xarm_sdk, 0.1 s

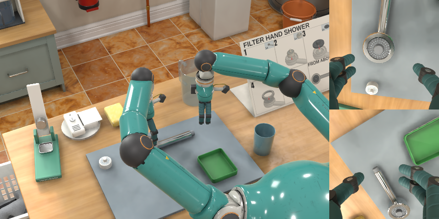R 479 137 148, -1 0 -100, -95 30 1, 58, tips 0 -43 146, 12 32 147, -12 32 147. L 482 351 133, 0 0 -100, -97 -22 0, 97, tips 0 58 146, 12 -57 147, -12 -57 147. Base. Camera -691 636 1351, 70 -21 -68, -31 -95 -2
right.set_servo_cartesian([479.5, 137.4, 148.1, 179.7, -0.3, -107.6])
right.set_gripper_position(391)
right.move_thumb(0.0, -42.7, 145.9)
right.move_index(11.5, 32.4, 146.9)
right.move_middle(-11.5, 32.4, 146.9)
left.set_servo_cartesian([481.7, 350.6, 133.3, -179.9, 0.3, -77.2])
left.set_gripper_position(657)
left.move_thumb(0.0, 58.0, 145.6)
left.move_index(11.5, -56.5, 147.1)
left.move_middle(-11.5, -56.5, 147.1)
base.move(0.0, 0.0, 0.0)

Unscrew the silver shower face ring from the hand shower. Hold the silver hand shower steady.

right.set_servo_cartesian([501.4, 167.5, 133.1, 179.7, 0.2, -92.1])
right.set_gripper_position(317)
right.move_thumb(0.0, -31.7, 145.9)
right.move_index(11.5, 30.3, 146.9)
right.move_middle(-11.5, 30.3, 146.9)
left.set_servo_cartesian([497.8, 343.9, 118.3, -179.6, -0.4, -85.7])
left.set_gripper_position(676)
left.move_thumb(0.0, 59.5, 145.3)
left.move_index(11.5, -57.8, 146.9)
left.move_middle(-11.5, -57.8, 146.9)
base.move(-0.1, 0.0, 0.0)
